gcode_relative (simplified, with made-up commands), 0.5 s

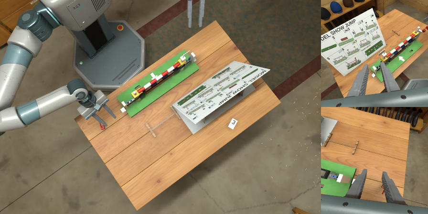R 516 -295 983, 50 -2 -86, -2 -100 1, 44. L 501 264 1155, 49 -42 -77, -65 -76 0, 34. Base. Camera 773 -215 2292, -10 10 -99, 69 72 1

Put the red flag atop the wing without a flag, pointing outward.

T1 G91 G1 X6.8 Y-2.1 Z-4.3 A0.1 B0.5 C0.0 S43.7
T2 G91 G1 X8.2 Y-1.6 Z-2.8 A0.1 B0.4 C0.0 S34.4
M100 (base) 80.6 111.2 -16.8
